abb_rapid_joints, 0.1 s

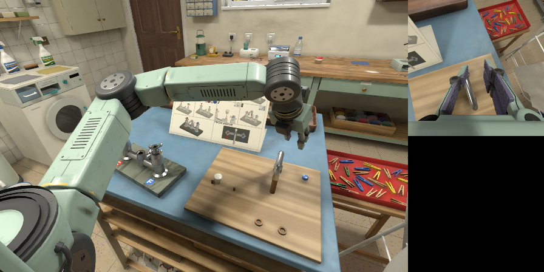R joints -24 107 80 104 100 77 -64, 761 -299 169, 50 -24 -83, -36 -93 5, 33. Torso joints 618. Base. Camera 216 -256 508, 76 35 -56, 40 -92 -4
MoveAbsJ [-24.4,107.0,79.8,103.7,99.5,76.6,-63.5], vmax, fine, tool0;
g_MoveTo 33.3;
Set_torso [617.8];
Set_base [0.0,0.0,0.0];

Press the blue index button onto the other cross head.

MoveAbsJ [-13.6,106.0,82.8,87.3,89.4,84.1,-49.4], vmax, fine, tool0;
Set_base [0.1,0.1,0.0];
